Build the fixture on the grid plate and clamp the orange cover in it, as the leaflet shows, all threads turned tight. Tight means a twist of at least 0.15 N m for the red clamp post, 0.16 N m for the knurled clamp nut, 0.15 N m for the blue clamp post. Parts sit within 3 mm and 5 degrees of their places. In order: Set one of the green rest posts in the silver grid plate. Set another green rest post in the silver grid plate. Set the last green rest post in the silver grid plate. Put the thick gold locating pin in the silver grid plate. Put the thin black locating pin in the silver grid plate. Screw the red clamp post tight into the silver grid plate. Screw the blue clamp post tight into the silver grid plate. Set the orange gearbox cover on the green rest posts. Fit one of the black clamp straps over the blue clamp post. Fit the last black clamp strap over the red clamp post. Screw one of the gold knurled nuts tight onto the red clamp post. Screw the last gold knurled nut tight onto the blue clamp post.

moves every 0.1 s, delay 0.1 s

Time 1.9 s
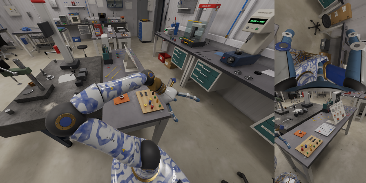C543 R558594330578559480507460409142t500418647i571541647m429541647e448557289

hold
B499499500
B498496501
B496491501
B494486502
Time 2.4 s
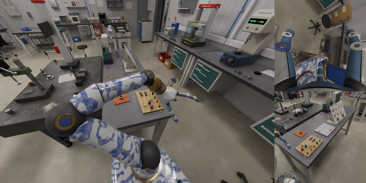C543 R558594330578559480507460409142t500418647i571541647m429541647e448557289

B492482502
B489478503
B487474503
B486470504
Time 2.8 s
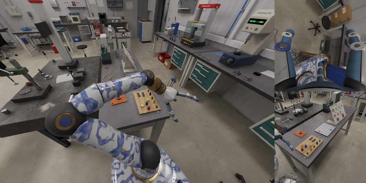C543 R558594330578559480507460409142t500418647i571541647m429541647e448557289

B485467505
B483463505
B481460505
B480458506
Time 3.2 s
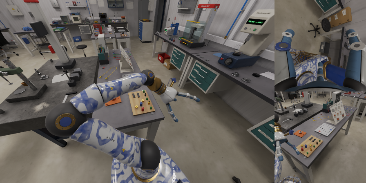C543 R558594330578559480507460409142t500418647i571541647m429541647e446557289

B479455507
B478452507
B477451506
B476451506
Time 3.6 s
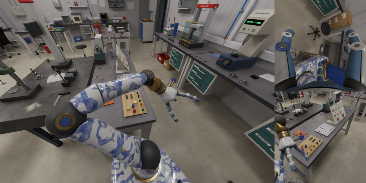C543 R558594330578559480507460409142t500418647i571541647m429541647e445557288

B476450507
B476448507
B476448507
B477450507
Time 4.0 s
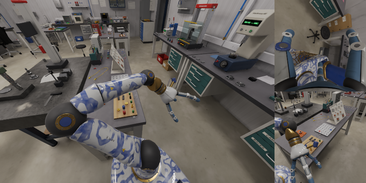C543 R558594330578559480507460409142t500418647i571541647m429541647e445557288

B477451507
B478453506
B478454506
B479455506
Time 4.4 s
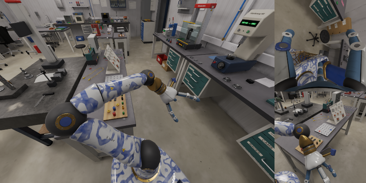C543 R558594330578559480507460409142t500418647i571541647m429541647e446557289

B480457506
B481460505
B483464505
B484467505
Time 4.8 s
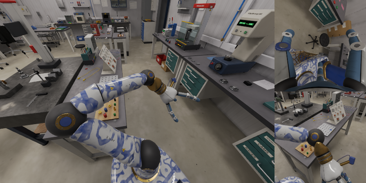C543 R558594330578559480507460409142t500418647i571541647m429541647e446557289

B486471504
B488475503
B490479503
B492483502
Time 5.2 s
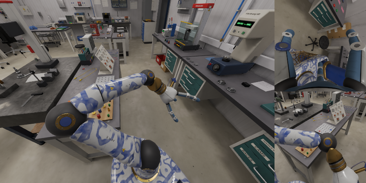C543 R558594330578559480507460409142t500418647i571541647m429541647e447557289

B494487502
B496492501
hold
B501497502
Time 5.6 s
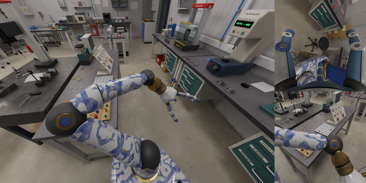C543 R558594330578559480507460409142t500418647i571541647m429541647e448557289

B504493507
B507486513
B511480518
B514475523
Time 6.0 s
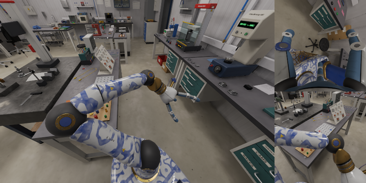C543 R558594330578559481507460409142t500418647i571541647m429541647e448557289

B517470528
B519464534
B522459539
B525456542
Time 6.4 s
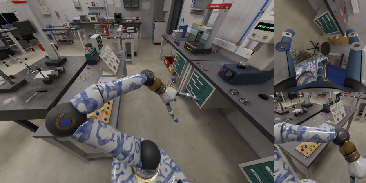C543 R558594330578559480507460409142t500418647i571541647m429541647e447557288

B528452546
B530448550
B532444553
B533441556
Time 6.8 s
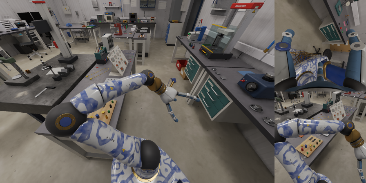C543 R558594330578559480507460409142t500418647i571541647m429541647e448557289

B535439558
B537437560
B538435562
B538435562
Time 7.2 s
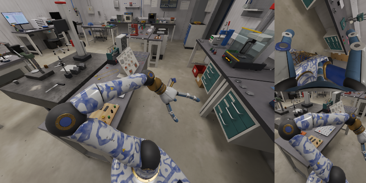C543 R558594330578559480507460409142t500418647i571541647m429541647e447557287

B538435563
B538435563
B538435562
B537436560
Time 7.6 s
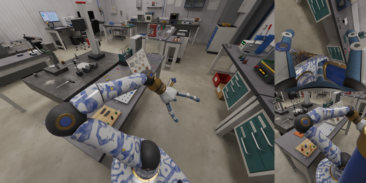C543 R558594330578559480507460409142t500418647i571541647m429541647e447557287

B537437560
B535440558
B533442556
B531445553
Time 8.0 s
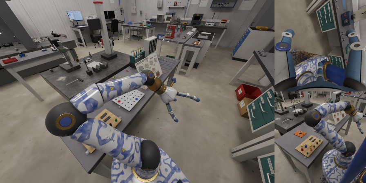C543 R558594330578559480507460409142t500418647i571541647m429541647e447557287

B529449549
B527453544
B525457541
B521462536
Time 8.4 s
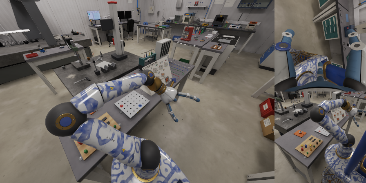C543 R558594330578559480507460409142t500418647i571541647m429541647e447557288

B518467531
B515472526
B512477521
B509483516
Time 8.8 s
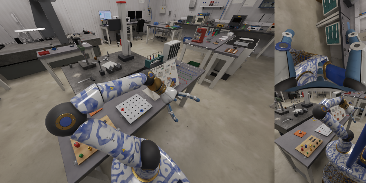C543 R558594330578559480507460409142t500418647i571541647m429541647e448557288

B506489511
B503495505
hold
hold
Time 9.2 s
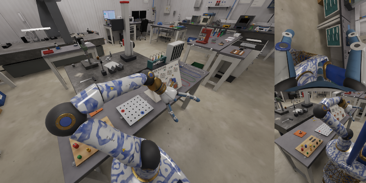C543 R558594330578559480507460409142t500418647i571541647m429541647e448557289

hold
hold
R494503499t500504500i496498500m504498500
R488505499t500510500i492495500m508495500
R490504499t500512500i490494500m510494500
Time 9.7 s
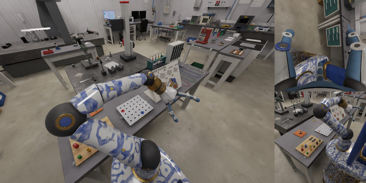C543 R557594330578559480507460409142t500419647i570540647m430540647e447557288

Rt500510500i491495500m509495500
Rt500507500i491495500m509495500
Rt500506500i491495500m509495500
Rt500505500i491495500m509495500
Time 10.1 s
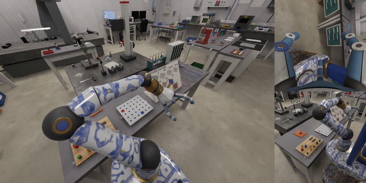C543 R555596330578559480507460409119t500432647i558534647m442534647e446559287

R500500501t500506500i491495500m509495500
R499502502499499501500t500507500i491495500m509495500
R497507504496496503500t500508500i491495500m509495500
R494513507493492506500t500508500i490494500m510494500e512486492
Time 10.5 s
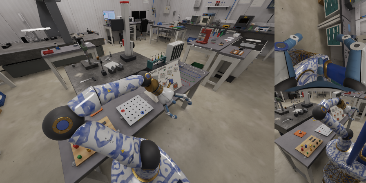C543 R555596330578560480508460409097t500440647i548527647m452527647e446559287

R491519511491489508500t500508500i490494500m510494500e519480488
R487524514488485510500t500508500i490494500m510494500e525476487
R482529517485481512500t500508500i489494500m511494500e531473487
R475533519482477514500t500510500i495497500m505497500e538470487
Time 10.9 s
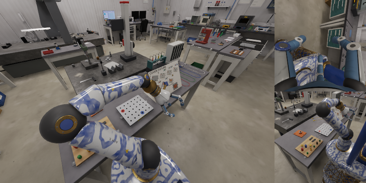C543 R551604334574565484526450418073t500450647i536521647m464521647e453551283

R468536519481473515500t500512499i495497499m505497499e545469489
R460537518480469516500t500512500i496498500m504498500e552469492
R453538516479465516500t500502499i494497498m506497498e557471497
R446537512479462516500t500511497i482489494m518489494e562476504
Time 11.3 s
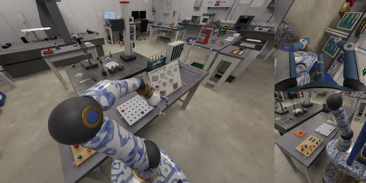C543 R538619343565575491563440451054t500463647i529517647m471517647e471539279

R439535507479460516500t500504500i500499500m500499500e564480511
R434532501481458516500t500510498i492495497m508495497e564486519
R431528495482457517500t500499502i508505503m492505503e562492526
R430523489483456517500t500498501m494504502e559498532
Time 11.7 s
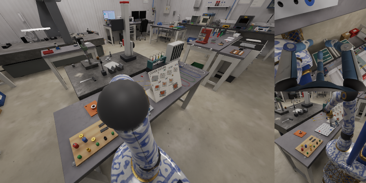C543 R513633346551586499586450512037t500470646i522512645m479512645e495531282

R432517483485458516500e553504538
R435512478488460516500e546509541
R440507475489462516500e540513542
R448502473491466515500e534516541
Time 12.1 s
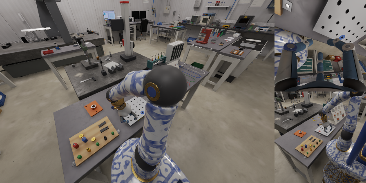C543 R484641339530595505568475569046t500468647i526515647m473515647e517532297

R455498473492470513500e527518539
R463496474494474512500e521518535
R470496477495478511500e516517530
R478496482496484509500e511514523
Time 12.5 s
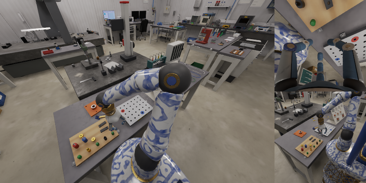C543 R464641328510599503533494594047t500468647i527515647m473516647e527538312

R485497487497489506500e507511516
R492498493498494504500e504507510
Re503503504
R500499500
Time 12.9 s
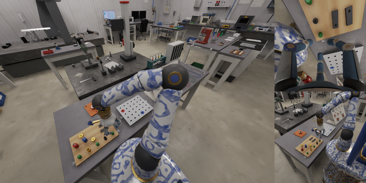C543 R457640322500600500516500599047t500468647i527515647m473516647e530543319

hold
hold
R497510500t500503500i497498500m503498500
R495522499t500509500i492495500m508495500
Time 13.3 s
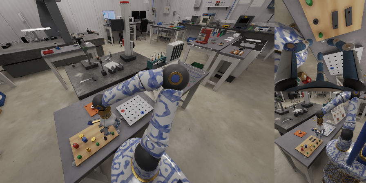C543 R456640322500600500516500599047t500468647i527515647m473516647e531543319

R495533499t500512500i489494500m511494500e476499507
R498537500t500512500i489494500m511494500e475501510
R500532500t500509500e479503510
R500523500t500509496i488493494m512493494e485502508
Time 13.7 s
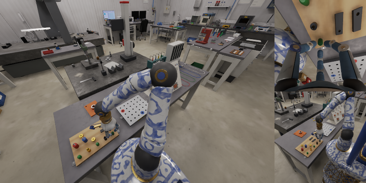C543 R455654322500600500516500599022t500481647i516509647m483510647e522543322

R501512500t500502500i498499500m502499500
Rt500503499i496497498m504498498
Rt500514493i483490490m517490490
Rt500526484i470482476m530482476
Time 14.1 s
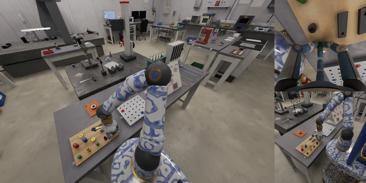C543 R455658322500600500516500599015t500484646i513508646m487508646e518543325

Rt500529481i467481471m533480472
Rt500527483i469481473m531482474
Rt500526483i470482474m530482475
R500498500t500525484i470482475m529482476
R502486504i471482476
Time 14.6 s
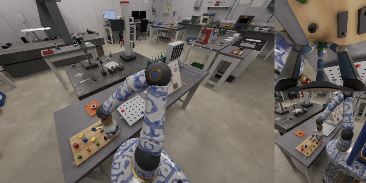C543 R455658322500600500516500599011t500486645i511507645m489507645e518543324

R506475510m528482477
R514477525t500524485e531504495
R522485538e534510502
R526492546e533513505
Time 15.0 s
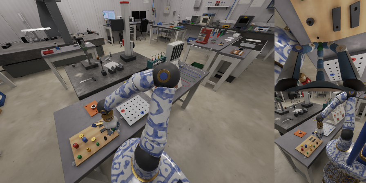C543 R458651327500600500516500599011t500486645i511507645m489507645e526543322

R528496547e528513505
R527498548e524513506
R528498549e522513506
R528498549e519513506
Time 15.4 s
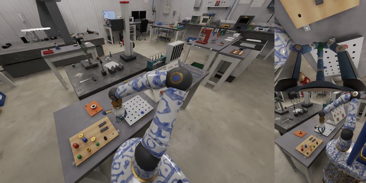C543 R469648346500600499516501599011t500486645i511507645m489507645e539549324

R528498548e517514507
R528499548e515515508
R528499549e512515509
R528498549i472482477m527482478e510515510
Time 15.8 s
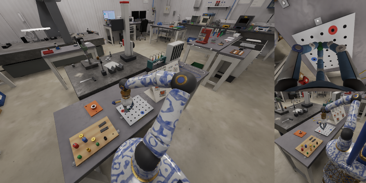C543 R481648366500600499516501599011t500486645i511507645m489507645e546555327

R528498549502500500500e508516511
R527501547e506517513
R525504544e504517514
R518512532
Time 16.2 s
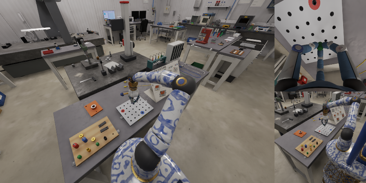C543 R493647386499600499517501599011t500486645i511507645m489507645e550562332

R511518519
R504514507
hold
hold
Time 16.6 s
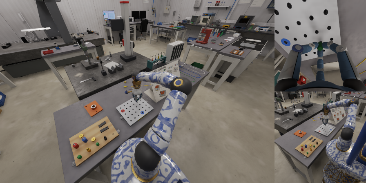C543 R498653395500600500517500599011t500486645i511507645m489507645e551568336

hold
R502501502
R504502503
R503502502
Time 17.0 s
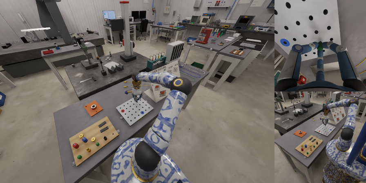C543 R499653395500600500516500599011t500486645i511507645m489507645e551568336

R501502500
R500505500
R500508500
R500509500
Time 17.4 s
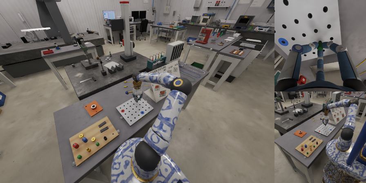C543 R499654396500600500517500599011t500486645i511507645m489507645e551568337

R500508500
R500505500i473481477m527481478
R500502500
hold
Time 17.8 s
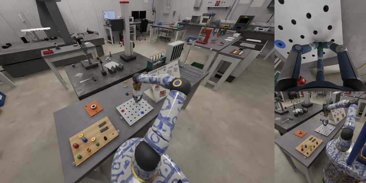C543 R499658396500600500516500599011t500486645i511507645m489507645e551569338

hold
Rt500513493i485489490m515490491
Rt500501500i499500500m501500500
Rt500499500i501500500m499500500
Rt500499500i501501500m499501500
Rt500498499i501500499m499500499
Rt500498499i502501499m498501499
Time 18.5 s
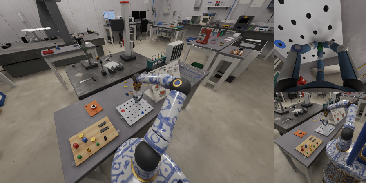C543 R499658396500600500516500599016t500484646i513508646m487508646e551569338

Rt500490500i509505500m491505500
Rt500489501i511506501m489506501
Rt500492501i509505501m491505501
hold
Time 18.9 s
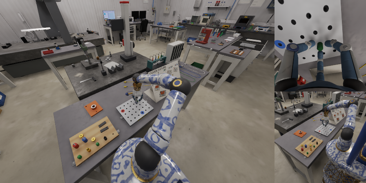C543 R499658396500600500516500599035t500474646i521512646m479513646e551569338

R500499500
hold
R500494500e501500499
R500485499e501496496
R496477493500499499500e499489492
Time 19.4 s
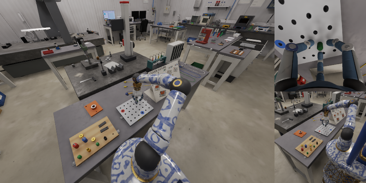C543 R499657396500600500516500599040t500472646i524514646m476514646e551569337

R487472482e496482488
R478477470500497500500e495480486
R473488461500495500500e494482487
R470496456499493500500e493485490
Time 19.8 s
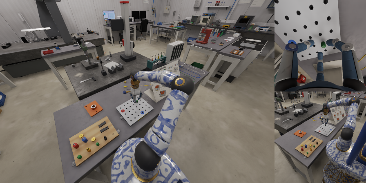C543 R494647389501600501514499599040t500472646i524514646m476514646e550563333

R468499455499491500500e491487493
R468499455499489500500e490489495
R468499455499487501500e490491497
R468499455499485501500e488493499
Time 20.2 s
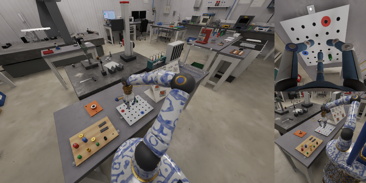C543 R483646373501600501504499600040t500472646i524514646m476514646e546557329

R468500454499485500500e486494502
R468500455499485500500
R468499455499484501500
R468499455499484501500e478496507
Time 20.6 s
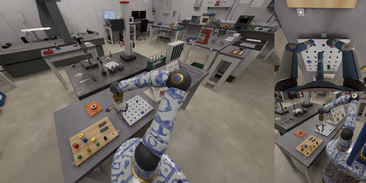C543 R468645352501600501481499598040t500472646i524514646m476514646e540553329

R468499455499484500500e475497509
R468499455498485500500e471497508
R468499455498486501500e468496506
R468499455499487501500e464495505
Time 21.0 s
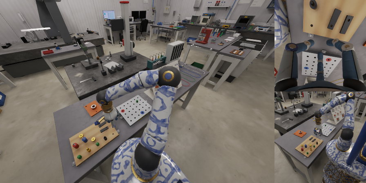C543 R454645333501600501459500591040t500472646i524514646m476514646e529551331

R468499456499489500500e461495503
R468501457499491500500e458496500
R469504458499494501500e457497497
R475511466499496501500e462499498
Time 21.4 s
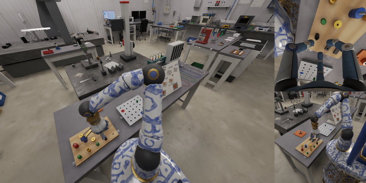C543 R441645315501600501445500584040t500472646i524514646m476514646e512548332

R485519479e470503500
R494518491e482504502
R499509497e494503502
R500502499500499501500
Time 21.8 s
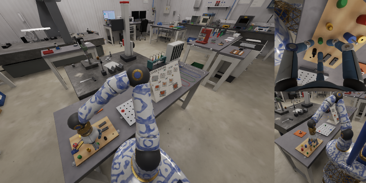C543 R434651305501600500442500581040t500472646i524514646m476514646e499549332

hold
R500499501500500500500
R500503501t500505500i496498500m504498500
R499511501t500510500i491495500m509495500
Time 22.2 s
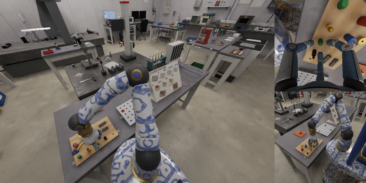C543 R433652305500600500441500581040t500472646i524514646m476514646e499549332

R499515500t500511500i490495500m509494500
R500515500t500510500i490494500m510494500
R501510500t500504500i496498500m504498500
R500505500t500503500i496497500m504498500
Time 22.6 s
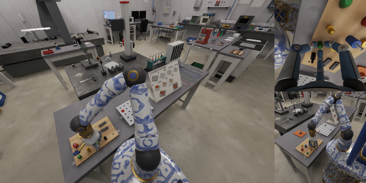C543 R433657305500600500442500581019t500484646i515509646m484509646e496550333

Rt500504498i495497497m505497497
Rt500513493i484491490m516491490
Rt500520488i476486482m525485482
Rt500520488i476486483
